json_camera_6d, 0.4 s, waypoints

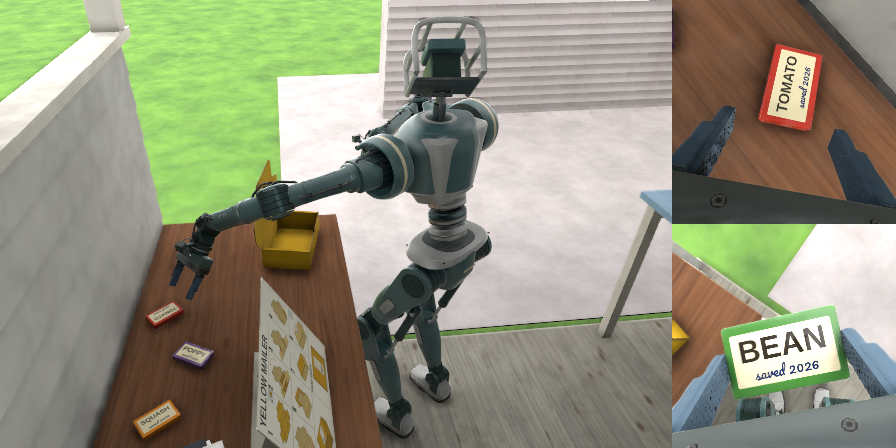R 76 -165 1878, -34 62 71, 60 -45 67, 93. L -459 193 1497, -41 91 6, -72 -37 59, 80. Base. Camera 1839, 0 -83 -56
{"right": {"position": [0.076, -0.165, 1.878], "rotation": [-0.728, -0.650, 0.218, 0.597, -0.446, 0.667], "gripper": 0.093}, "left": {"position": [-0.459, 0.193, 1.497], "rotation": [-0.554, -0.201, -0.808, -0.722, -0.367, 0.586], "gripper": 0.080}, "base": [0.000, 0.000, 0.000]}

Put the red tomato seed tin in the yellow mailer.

{"right": {"position": [0.076, -0.165, 1.878], "rotation": [-0.728, -0.649, 0.218, 0.597, -0.446, 0.667], "gripper": 0.083}, "left": {"position": [-0.505, 0.257, 1.494], "rotation": [-0.559, -0.204, -0.804, -0.716, -0.371, 0.592], "gripper": 0.080}, "base": [0.000, 0.000, 0.000]}
